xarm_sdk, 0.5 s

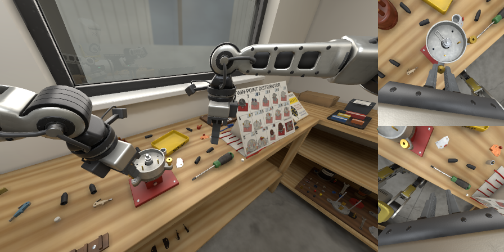R 400 -200 188, 0 0 -100, 85 -53 0, 25. L 388 51 139, 23 -20 -95, -65 -76 1, 17. Base. Head -18 31. Camera 126 -27 414, 82 -26 -51, -31 -95 0
right.set_servo_cartesian([399.8, -199.8, 187.7, -179.9, 0.2, 57.7])
right.set_gripper_position(191)
left.set_servo_cartesian([388.0, 50.9, 138.7, 179.7, -18.1, -40.1])
left.set_gripper_position(135)
base.move(0.0, 0.0, 0.0)
head.move(-17.8, 30.9)

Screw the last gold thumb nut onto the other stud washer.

right.set_servo_cartesian([399.8, -199.9, 187.8, -179.9, 0.2, 57.7])
left.set_servo_cartesian([387.4, 50.8, 128.6, 180.2, -17.9, -40.8])
left.set_gripper_position(0)
